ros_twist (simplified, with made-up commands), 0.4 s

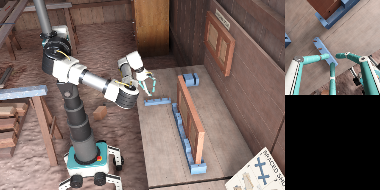R 504 28 907, 30 9 -95, -89 -34 -31, 22, tips 0 -17 199, 15 8 200, -15 9 199. Base. Camera 379 -1345 1972, 4 79 -62, 99 -9 -5

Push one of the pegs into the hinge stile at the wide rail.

twist: {linear: {x: -0.040, y: 0.111, z: -0.131}, angular: {x: -0.19, y: 0.51, z: 0.16}}
gripper: {position: 0.022}
thumb: {thumb_x: 0.000, thumb_y: 0.000, thumb_z: 0.000}
index: {index_x: 0.000, index_y: 0.000, index_z: 0.000}
middle: {middle_x: 0.000, middle_y: 0.000, middle_z: 0.000}
cmd_vel: {linear: {x: 0.000, y: 0.000}, angular: {z: 0.000}}
